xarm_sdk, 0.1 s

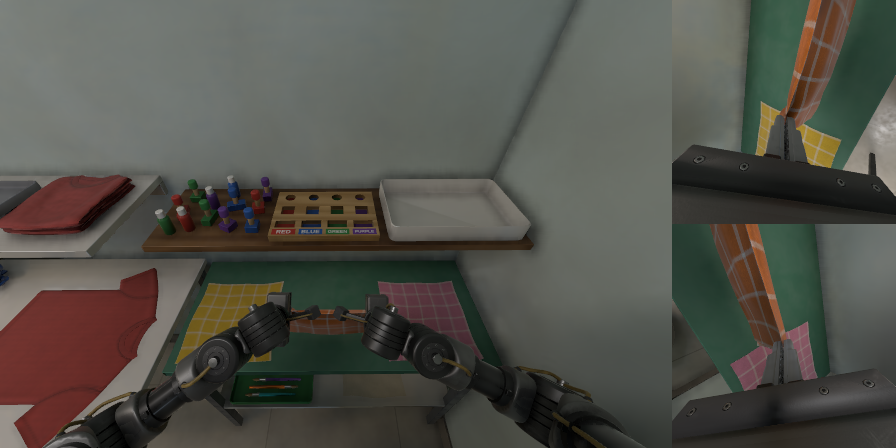R 484 -92 879, 62 -1 -79, 79 -1 62, 2. L 488 129 880, 61 -1 -79, -79 2 -61, 3. Base. Head 0 41. Camera 134 0 1498, 75 0 -66, 0 -100 0
right.set_servo_cartesian([483.8, -92.3, 879.4, 141.9, 0.1, 88.9])
right.set_gripper_position(19)
left.set_servo_cartesian([488.4, 129.1, 879.8, -142.2, 0.2, -91.4])
left.set_gripper_position(20)
base.move(0.0, 0.0, 0.0)
head.move(0.1, 41.4)

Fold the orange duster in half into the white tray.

right.set_servo_cartesian([483.8, -92.4, 879.4, 141.8, 0.1, 88.9])
right.set_gripper_position(30)
left.set_servo_cartesian([488.4, 129.2, 879.9, -142.1, 0.2, -91.4])
left.set_gripper_position(33)
